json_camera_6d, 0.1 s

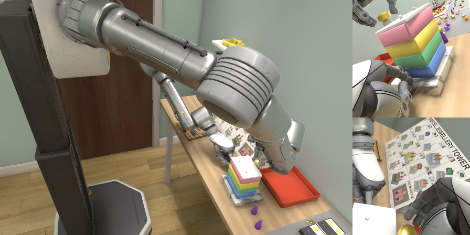R 298 150 828, -7 81 58, 26 -54 80, 38, tips 14 23 134, 26 78 135, 6 78 135, -11 43 71. L 198 209 992, 2 94 35, -82 -18 54, 0, tips 27 -85 102, 31 -118 131, 5 -44 71, -11 -41 63. Base. Camera 1550, 6 -81 -58
{"right": {"position": [0.298, 0.150, 0.828], "rotation": [-0.962, -0.206, 0.179, 0.264, -0.545, 0.796], "gripper": 0.038, "thumb": [0.014, 0.023, 0.134], "index": [0.026, 0.078, 0.135], "middle": [0.006, 0.078, 0.135], "ring": [-0.011, 0.043, 0.071]}, "left": {"position": [0.198, 0.209, 0.992], "rotation": [-0.567, 0.301, -0.766, -0.823, -0.185, 0.537], "gripper": 0.000, "thumb": [0.027, -0.085, 0.102], "index": [0.031, -0.118, 0.131], "middle": [0.005, -0.044, 0.071], "ring": [-0.011, -0.041, 0.063]}, "base": [0.000, 0.000, 0.000]}

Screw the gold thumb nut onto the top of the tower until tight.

{"right": {"position": [0.300, 0.151, 0.827], "rotation": [-0.962, -0.207, 0.179, 0.265, -0.544, 0.796], "gripper": 0.023, "thumb": [0.016, 0.033, 0.134], "index": [0.026, 0.069, 0.135], "middle": [0.006, 0.069, 0.135], "ring": [-0.011, 0.043, 0.071]}, "left": {"position": [0.196, 0.213, 0.996], "rotation": [-0.563, 0.309, -0.766, -0.826, -0.207, 0.524], "gripper": 0.000, "thumb": [0.027, -0.086, 0.103], "index": [0.029, -0.106, 0.135], "middle": [0.006, -0.043, 0.070], "ring": [-0.011, -0.041, 0.063]}, "base": [0.000, 0.000, 0.000]}
